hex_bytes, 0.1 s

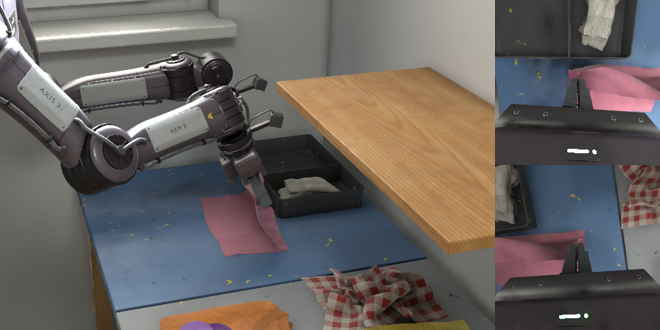R 40 735 1434, 41 91 6, 23 -4 -97, 2. L -7 738 1644, 27 96 6, 24 -1 -97, 2. Base. Camera 845, 0 42 91, 100 -1 0

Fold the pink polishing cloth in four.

8437FA8467DE8367E2F3B85780383D7F17C5806FFB800800800
